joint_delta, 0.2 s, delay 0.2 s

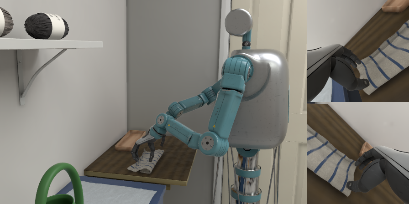R joints 51 19 -80 87 17 -65 67, 494 -35 62, 0 0 -100, 99 16 0, 48, tips 15 15 124, 21 79 125, 4 79 125. L joints 10 18 -24 106 -2 -74 37, 456 205 62, 0 0 -100, -99 -16 0, 48, tips 15 -15 124, 21 -78 126, 4 -78 126. Torso joints 402. Base. Camera -151 1519 600, 39 -91 -18, -92 -39 1

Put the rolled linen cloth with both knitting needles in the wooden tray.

R485537499565490476513501t500499500i500500500m500500500 L465526500551503487514501t500501500i500500500m500500500 B500500500
